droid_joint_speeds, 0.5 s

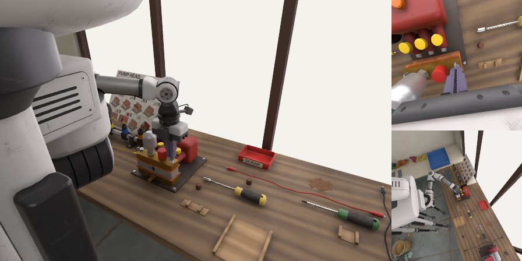R joints -75 98 91 135 85 84 122, 581 48 129, 0 0 -100, -2 -100 0, 3. Torso joints 659. Base. Camera 51 -349 567, 77 44 -47, 49 -87 0

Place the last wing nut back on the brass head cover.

[0.00, -0.01, 0.03, 0.00, 0.03, -0.01, 0.00, 0.88, 0.000, 0.000, 0.000, 0.000]
